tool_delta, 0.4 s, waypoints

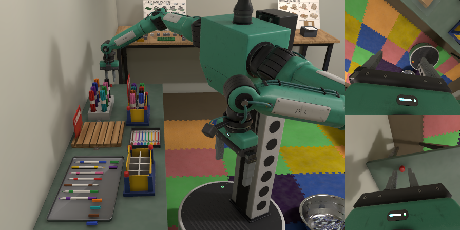R -383 805 1934, 0 100 0, 100 0 5, 30. L 155 529 691, 0 100 0, -44 0 90, 110. Base. Camera 850, 0 48 88, 100 0 0

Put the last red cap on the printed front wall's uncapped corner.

R498499527 L500500500 B500500500
